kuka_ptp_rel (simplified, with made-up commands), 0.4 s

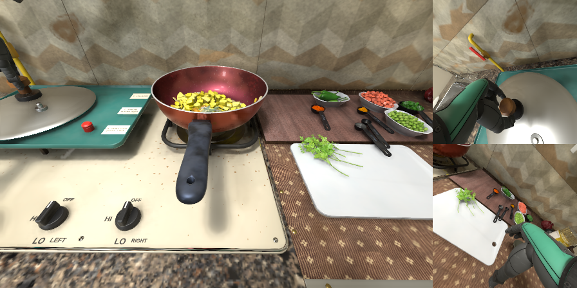R joints 15 57 53 125 73 -111 7, 390 -451 105, 0 0 -100, 100 0 0, 96, tips 15 -12 123, 21 106 124, 4 106 125, -13 107 122, -28 104 102. L joints 90 45 -26 69 28 -100 31, 655 488 137, 0 1 -100, -77 -64 0, 26, tips 16 -19 124, 14 -76 125, 7 -44 72, -10 -41 64, -22 -40 58. Torso joints 130. Base. Head 0 24. Camera 217 0 305, 76 0 -65, 0 -100 0

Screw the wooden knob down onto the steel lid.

L: PTP_REL {A1 0.01, A2 -0.02, A3 -0.02, A4 -0.06, A5 -0.01, A6 0.03, A7 -0.01}
L: GRIP(6.4)
L: SET_thumb({thumb_x -2.2, thumb_y -7.8, thumb_z -0.7})
L: SET_index({index_x 1.7, index_y 7.1, index_z -0.6})
